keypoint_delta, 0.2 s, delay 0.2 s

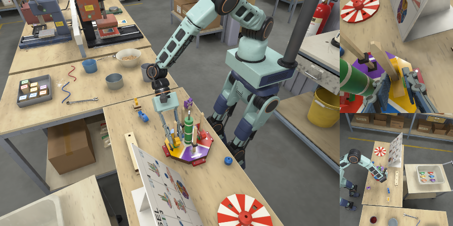R -2 674 572, 24 76 -61, -94 0 -35, 27. Base. Camera 743, -2 68 73, 100 3 0

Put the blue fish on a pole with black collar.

R497487509496501498504501501 B500500500
